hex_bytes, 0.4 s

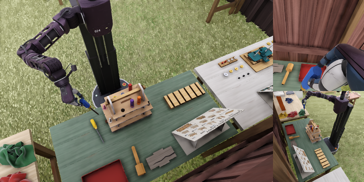R -251 740 363, 46 89 3, 6 0 -100, 11, tips 14 23 104, 13 55 106, 5 38 53, -8 36 47, -18 35 43. Base. Camera 1300, 1 87 50, 100 -1 0

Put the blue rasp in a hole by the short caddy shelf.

7F37C07D7800800800FFF80080080080080080080080080080080080080080080042979FA43
